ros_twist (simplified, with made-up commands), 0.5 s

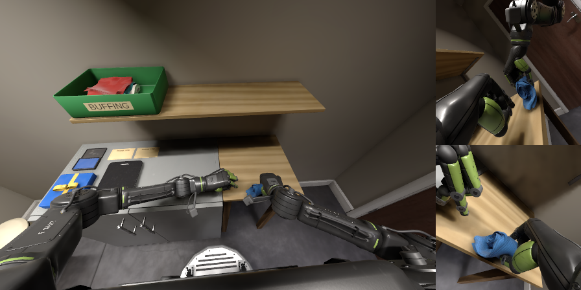R 360 -222 849, 11 -10 -99, 99 -8 12, 7, tips 15 32 124, 16 63 125, 7 45 63, -10 43 56, -22 42 51. L 378 -105 860, 10 -73 -68, -9 67 -74, 0, tips 21 -44 80, 17 -47 124, 6 -43 74, -10 -40 66, -22 -38 60. Base. Camera 101 -7 1441, 67 -5 -74, -8 -100 0

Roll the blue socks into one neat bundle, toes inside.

right_twist: {linear: {x: 0.017, y: -0.002, z: -0.006}, angular: {x: -0.04, y: 0.64, z: 0.00}}
right_gripper: {position: 0.000}
right_thumb: {thumb_x: 0.000, thumb_y: 0.000, thumb_z: 0.000}
right_index: {index_x: 0.000, index_y: 0.000, index_z: 0.000}
right_middle: {middle_x: 0.000, middle_y: 0.000, middle_z: 0.000}
right_ring: {ring_x: 0.000, ring_y: 0.000, ring_z: 0.000}
right_little: {little_x: 0.000, little_y: 0.000, little_z: 0.000}
left_twist: {linear: {x: 0.000, y: 0.001, z: 0.000}, angular: {x: 0.00, y: 0.00, z: 0.00}}
left_gripper: {position: 0.000}
left_thumb: {thumb_x: 0.000, thumb_y: 0.000, thumb_z: 0.000}
left_index: {index_x: 0.000, index_y: 0.000, index_z: 0.000}
left_middle: {middle_x: 0.000, middle_y: 0.000, middle_z: 0.000}
left_ring: {ring_x: 0.000, ring_y: 0.000, ring_z: 0.000}
left_little: {little_x: 0.000, little_y: 0.000, little_z: 0.000}
cmd_vel: {linear: {x: 0.000, y: 0.000}, angular: {z: 0.000}}
